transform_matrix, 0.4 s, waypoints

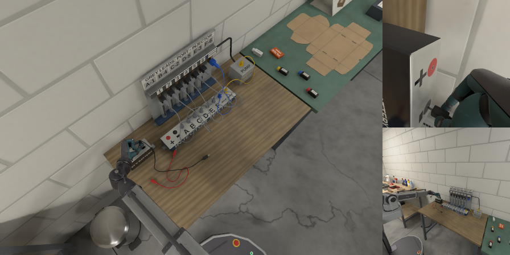R 849 76 906, 23 -85 -48, 96 28 -5, 0, tips 16 38 122, 16 61 122, 7 32 70, -8 29 64, -17 31 56. Base. Camera 362 40 1949, 38 -20 -90, -50 -87 -2
matrix: -0.178 0.958 0.227 0.849 0.443 0.284 -0.850 0.076 -0.878 -0.051 -0.475 0.906; gripper: 0.000; thumb: 0.016 0.038 0.122; index: 0.016 0.061 0.122; middle: 0.007 0.032 0.070; ring: -0.008 0.029 0.064; little: -0.017 0.031 0.056
base: 0.000 0.000 0.000

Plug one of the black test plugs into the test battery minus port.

matrix: -0.167 0.958 0.233 0.846 0.436 0.284 -0.854 0.074 -0.884 -0.041 -0.465 0.895; thumb: 0.021 0.073 0.102; index: 0.023 0.026 0.106; middle: 0.007 0.033 0.070; ring: -0.009 0.029 0.063; little: -0.016 0.031 0.058
